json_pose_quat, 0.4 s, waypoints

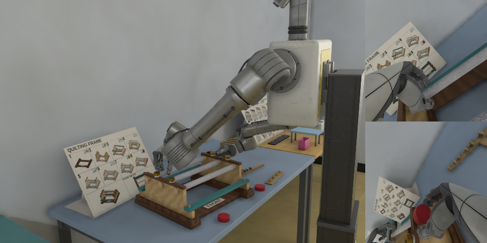R 545 -356 139, 29 96 0, 78 -24 -57, 62, tips 12 12 134, 26 90 136, 7 90 136, -11 43 71. L 638 -32 152, 0 0 -100, -96 28 0, 36, tips 14 -24 134, 26 -77 135, 7 -77 135, -11 -43 71. Base. Camera -211 1291 739, 48 -85 -22, -87 -49 -3
{"right": {"position": [0.545, -0.356, 0.139], "rotation": [0.573, -0.667, -0.229, -0.417], "gripper": 0.062, "thumb": [0.012, 0.012, 0.134], "index": [0.026, 0.090, 0.136], "middle": [0.007, 0.090, 0.136], "ring": [-0.011, 0.043, 0.071]}, "left": {"position": [0.638, -0.032, 0.152], "rotation": [0.001, -0.599, 0.801, 0.000], "gripper": 0.036, "thumb": [0.014, -0.024, 0.134], "index": [0.026, -0.077, 0.135], "middle": [0.007, -0.077, 0.135], "ring": [-0.011, -0.043, 0.071]}, "base": [0.000, 0.000, 0.000]}

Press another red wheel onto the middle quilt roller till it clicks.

{"right": {"position": [0.520, -0.393, 0.132], "rotation": [0.540, -0.686, -0.289, -0.393], "ring": [-0.011, 0.043, 0.070]}, "left": {"position": [0.609, -0.023, 0.192], "thumb": [0.014, -0.025, 0.135], "ring": [-0.011, -0.044, 0.071]}}
